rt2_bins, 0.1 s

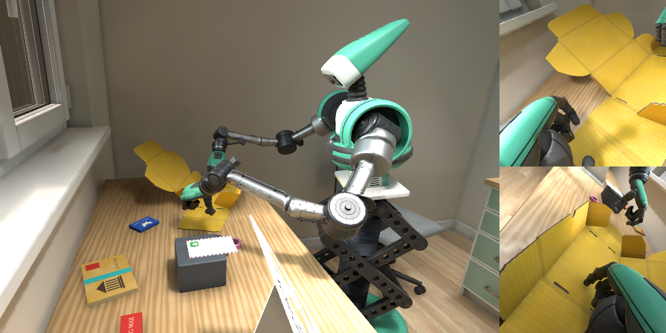R 556 -122 16, 0 0 -100, 0 100 0, 56, tips 11 -1 124, 15 96 125, 6 44 74, -10 40 66, -22 39 59. L 581 216 52, -2 -29 -96, -89 44 -11, 31, tips 16 -15 109, 16 -78 109, 6 -44 74, -9 -41 66, -21 -39 59. Base. Camera 408 1104 495, 2 -95 -31, -100 -3 5

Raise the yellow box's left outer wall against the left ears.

0 128 128 128 128 128 128 144 128 128 128 128 128 128 128 128 128 128 128 128 128 128 128 129 131 128 131 123 115 178 128 127 129 128 128 128 128 128 128 128 128 128 128 128 128 128 128 128
